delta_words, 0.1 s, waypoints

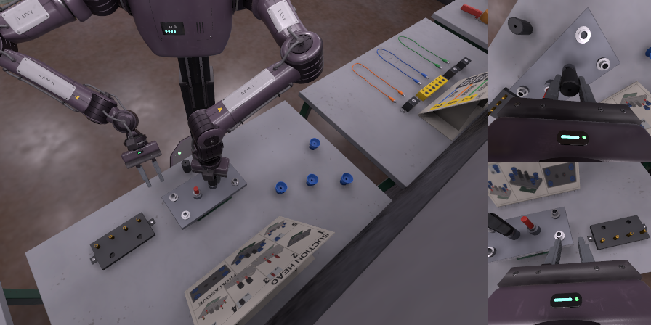R -248 766 338, 36 67 -64, -87 0 -49, 32. L -61 781 360, 0 100 0, 99 0 -14, 33. Base. Camera 923, 6 88 48, 100 -6 0

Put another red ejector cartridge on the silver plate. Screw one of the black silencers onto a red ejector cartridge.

R up 1 ccw 1 L down 4 close 33 B500500500
